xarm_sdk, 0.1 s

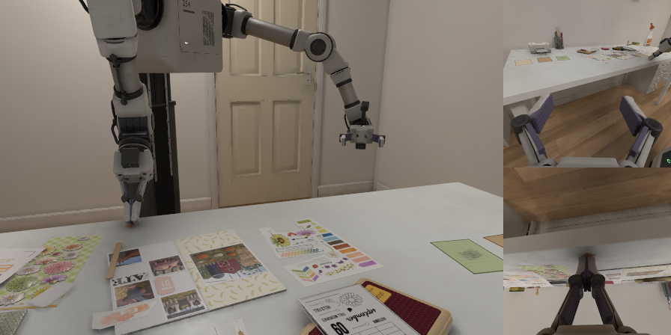R 337 -518 18, 39 -52 -76, 80 60 1, 0. L 637 113 79, 24 -97 -7, -97 -24 0, 96. Camera 851 -975 291, -46 85 -26, 88 48 0
right.set_servo_cartesian([336.8, -518.5, 18.3, 179.6, 40.6, 126.7])
right.set_gripper_position(0)
left.set_servo_cartesian([636.6, 113.2, 79.0, -179.7, -86.0, -76.5])
left.set_gripper_position(850)

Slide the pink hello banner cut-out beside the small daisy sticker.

right.set_servo_cartesian([329.6, -521.9, 12.6, 179.5, 40.1, 128.7])
left.set_servo_cartesian([638.5, 113.4, 78.0, -179.4, -85.9, -76.9])
